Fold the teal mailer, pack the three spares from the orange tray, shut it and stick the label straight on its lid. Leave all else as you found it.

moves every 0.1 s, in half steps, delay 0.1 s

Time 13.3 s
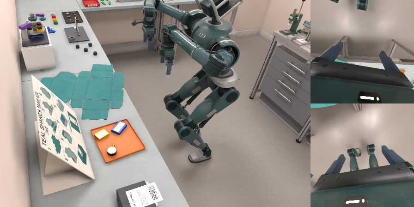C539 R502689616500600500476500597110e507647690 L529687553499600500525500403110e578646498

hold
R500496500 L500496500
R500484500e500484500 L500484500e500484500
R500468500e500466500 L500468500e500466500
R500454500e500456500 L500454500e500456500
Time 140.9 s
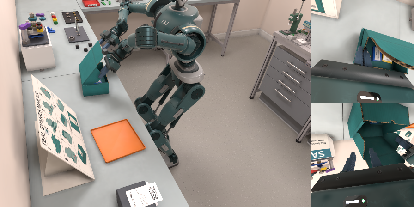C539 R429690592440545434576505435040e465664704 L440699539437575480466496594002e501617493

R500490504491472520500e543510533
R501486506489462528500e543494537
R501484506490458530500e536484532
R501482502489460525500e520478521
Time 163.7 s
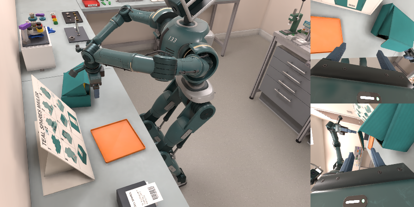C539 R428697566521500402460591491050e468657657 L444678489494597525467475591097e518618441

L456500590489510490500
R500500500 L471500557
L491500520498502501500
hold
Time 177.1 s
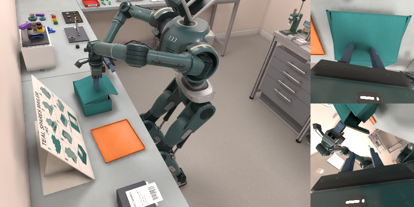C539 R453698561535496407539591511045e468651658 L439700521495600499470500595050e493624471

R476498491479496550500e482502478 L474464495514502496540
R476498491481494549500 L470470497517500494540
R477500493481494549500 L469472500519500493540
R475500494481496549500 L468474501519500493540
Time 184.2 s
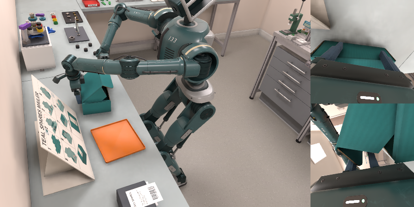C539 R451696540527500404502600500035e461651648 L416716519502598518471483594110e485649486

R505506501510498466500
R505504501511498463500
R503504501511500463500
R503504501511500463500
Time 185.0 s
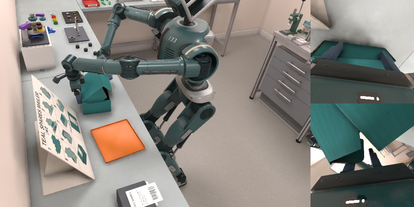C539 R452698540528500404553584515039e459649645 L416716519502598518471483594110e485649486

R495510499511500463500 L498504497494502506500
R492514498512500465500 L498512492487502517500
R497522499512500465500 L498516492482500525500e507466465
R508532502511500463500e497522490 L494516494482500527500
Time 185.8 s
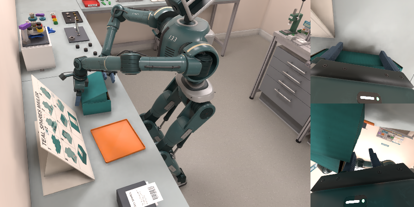C539 R454705540528500404582551524038e457652642 L412719516474596498472494596110e487640480

R501500502 L495514499487502513500
R503500501 L495516499488502512500
R503500501 L497514499491502508500
hold
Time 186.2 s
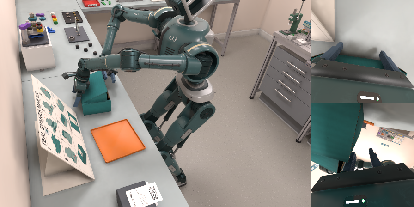C539 R455705541528500404582552524039e458652642 L410721516464593491471499596110e486638483

hold
hold
hold
R521470508500500500487
R539440514502500499500
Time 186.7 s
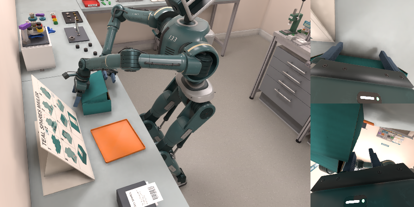C539 R455705541528500404582552523038e458652642 L411721516464593490472499596110e486638483

R528432509511508491500
R504440500520516483500e533454548
R482456494526520477500e529466536
R469476491529524475500e518464517
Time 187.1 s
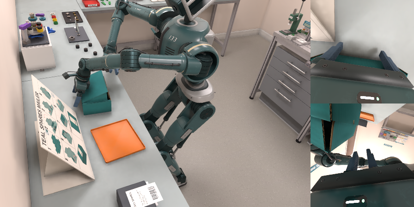C539 R459691542520508402588542521025e465641654 L411721516464593490472499596110e486639483

R457496484531526474500e500464493
R453514479533526473500
R448520480533526473500
R447520483531526474500 L499500498
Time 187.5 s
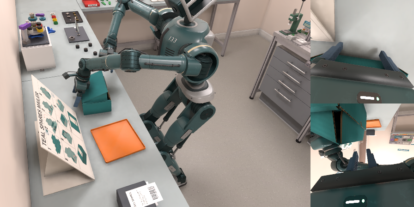C539 R451690539506526404597522512025e465635652 L411721516464593490472499596110e486639483

R449522484531526474500 L500462493
R456524485529526475500 L503416486
R479528492520516486500 L507390477
R501534502 L514394468
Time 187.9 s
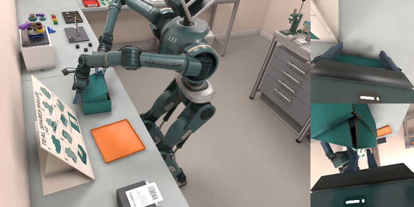C539 R440695535495547412600502495025e461625642 L411712515464593490472500596110e488633480

R508540505 L527410456504498502500
R507542503 L546428444510496505500e552434424
R505542501 L564452436517492509500e567444406
R505538501 L575472431522490513460
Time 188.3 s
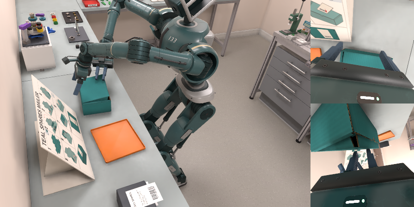C539 R441703535494550413600500493025e459631642 L418692506461592492471496596110e497618468

R503526501 L580486431524490513460
L582488434524490513460
L582490434526488512460e609526395
L581490433526488512460e620542400
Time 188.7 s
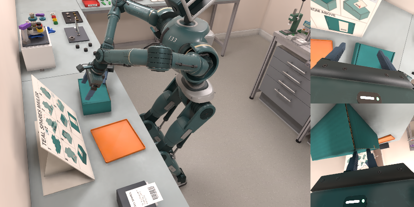C539 R442708536494549413600501493025e458637643 L437687489450587506465474590087e522615439

L580490431524490513460e630560410
L579486434524490513460e640574423
L580488431524490513466e648578444
L578490428524490513500e654576466
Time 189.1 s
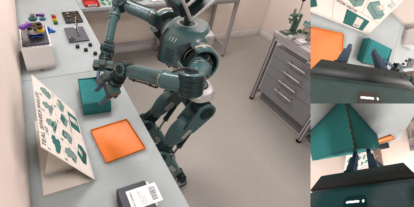C539 R442708536494549413600501493025e458637643 L455684474441579517462454581051e553629423

L574492425524490513500
L569492421524490513500
L564496417524490513500
L562496413524490513500
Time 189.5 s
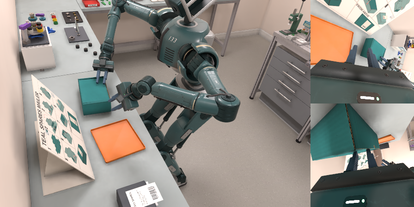C539 R442708536494549413600501493025e458637643 L469682460432569524463439570030e577644422

L562496413524490513500
L562496413524490513500e582572551
L561496412524488513500e563568551
L561496412524490513500e547560547
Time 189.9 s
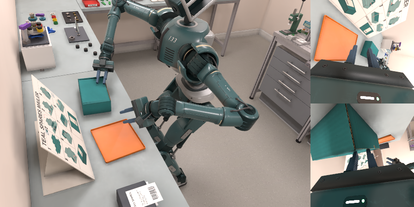C539 R442708536494549413600501493025e458637643 L485681439422554531466421552030e603665435

L563494411524490513500e534550540
L563494411524490513500e523542535
L563496411524490513500e514534527
L561494412524490513500e506526517
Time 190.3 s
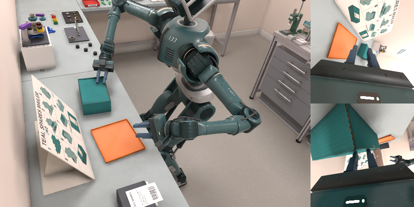C539 R442708536494549413600501493025e458637643 L498680422415541533471411536030e608673441

L563494411524490513500e498520508
L563494411524488513500e494514501
L562494409524488513500e487508494
L564494408524490513500e482498485
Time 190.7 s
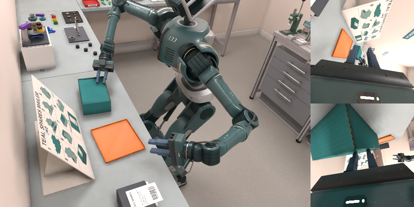C539 R442708536494549413600501493025e458637643 L513679402409525532479404517030e608677443

L564494408524490513500e475492478
L559494416522490513500e472488473
L535496449514494508500
L510498482
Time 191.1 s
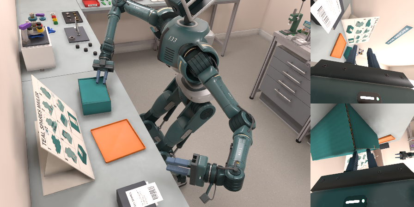C539 R442708536494549413600501493025e458637643 L527677383405509528490401498030e603676439

hold
L497500499
hold
hold
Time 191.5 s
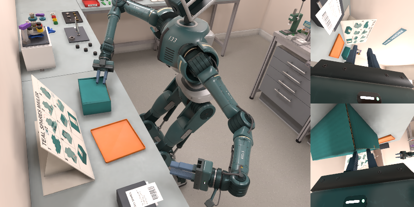C539 R442708536494549413600501493025e458637643 L528677381404508528491401496030e602676438

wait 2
Le504492500
Le511478498
Le514466496
Le515460493
